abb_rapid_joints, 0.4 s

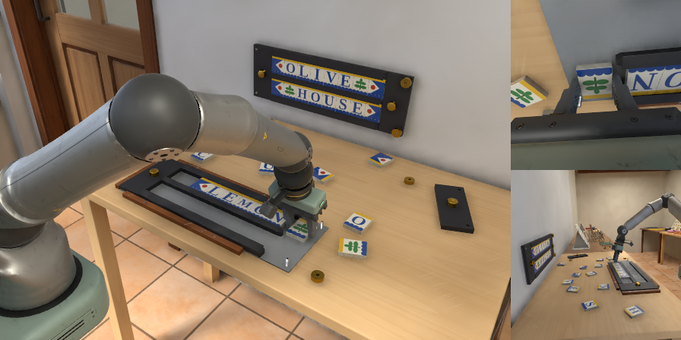R joints 82 51 61 110 -58 40 7, 480 -300 881, 26 0 -97, -1 100 0, 44. Torso joints 511. Base. Camera -205 -672 1512, 69 50 -53, 59 -81 0
MoveAbsJ [82.4,51.1,60.7,109.9,-58.2,40.2,7.1], vmax, fine, tool0;
g_MoveTo 43.9;
Set_torso [510.7];
Set_base [0.0,0.0,0.0];

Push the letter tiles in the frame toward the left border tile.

MoveAbsJ [80.1,48.1,59.8,114.0,-58.6,37.4,12.2], vmax, fine, tool0;
g_MoveTo 55.9;
